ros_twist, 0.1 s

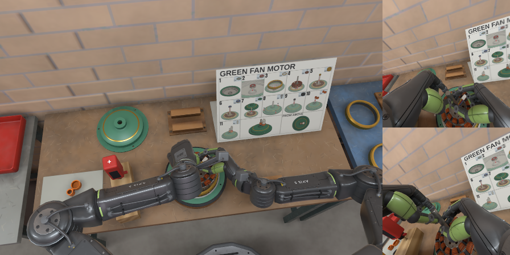R 449 110 946, 17 88 -45, 98 -19 0, 8, tips 15 34 124, 24 57 126, 6 57 125, -10 43 56, -22 42 51. L 450 123 985, 11 -29 -95, -95 -32 -1, 2, tips 16 -34 124, 16 -57 125, 6 -45 62, -10 -43 56, -22 -42 51. Base. Camera 139 171 1799, 45 -6 -89, -13 -99 0

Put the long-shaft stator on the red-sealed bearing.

right_twist: {linear: {x: 0.008, y: 0.009, z: -0.081}, angular: {x: 0.00, y: 0.00, z: 0.00}}
right_gripper: {position: 0.000}
right_thumb: {thumb_x: 0.000, thumb_y: 0.000, thumb_z: 0.000}
right_index: {index_x: 0.003, index_y: -0.014, index_z: -0.006}
right_middle: {middle_x: 0.000, middle_y: 0.000, middle_z: 0.000}
right_ring: {ring_x: 0.000, ring_y: 0.000, ring_z: 0.000}
right_little: {little_x: 0.000, little_y: 0.000, little_z: 0.000}
left_twist: {linear: {x: 0.006, y: 0.002, z: -0.086}, angular: {x: 0.00, y: 0.00, z: 0.00}}
left_gripper: {position: 0.000}
left_thumb: {thumb_x: 0.000, thumb_y: 0.000, thumb_z: 0.000}
left_index: {index_x: 0.000, index_y: 0.000, index_z: 0.000}
left_middle: {middle_x: 0.000, middle_y: 0.000, middle_z: 0.000}
left_ring: {ring_x: 0.000, ring_y: 0.000, ring_z: 0.000}
left_little: {little_x: 0.000, little_y: 0.000, little_z: 0.000}
cmd_vel: {linear: {x: 0.000, y: 0.000}, angular: {z: 0.00}}
